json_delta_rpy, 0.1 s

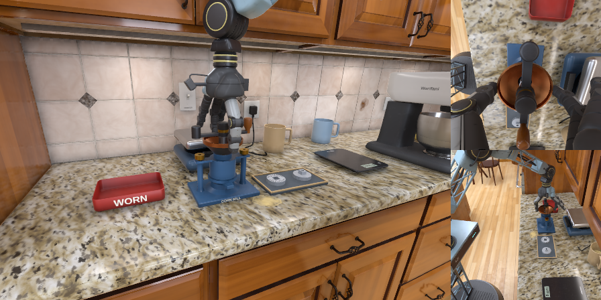R 598 464 1079, 2 1 -100, 97 23 3, 105, tips 0 -67 177, 30 122 159, 0 61 179, -30 122 159. Camera 24 552 1234, 94 -15 -31, -16 -99 2

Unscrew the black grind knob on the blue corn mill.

{"arm": {"grip": 0.58, "thumb": {"thumb_x": 0.0, "thumb_y": 5.4, "thumb_z": -0.7}, "index": {"index_x": 0.0, "index_y": -2.2, "index_z": 1.5}, "middle": {"middle_x": 0.0, "middle_y": -6.3, "middle_z": -2.2}, "ring": {"ring_x": 0.0, "ring_y": -2.2, "ring_z": 1.5}}}
